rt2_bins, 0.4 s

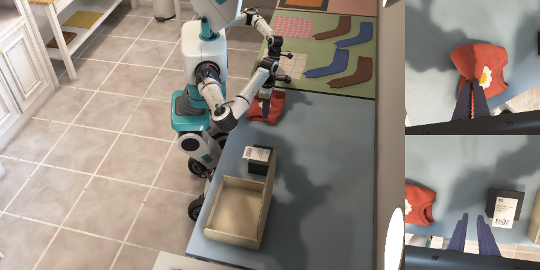R 300 -329 217, 0 0 -100, -34 -94 0, 20. L 370 6 80, -15 -45 -88, -28 -84 47, 5. Base. Camera 64 -1725 1452, -3 72 -69, 100 -2 -7

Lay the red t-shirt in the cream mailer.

0 128 128 128 128 128 128 215 135 148 109 120 130 128 242 128 128 128
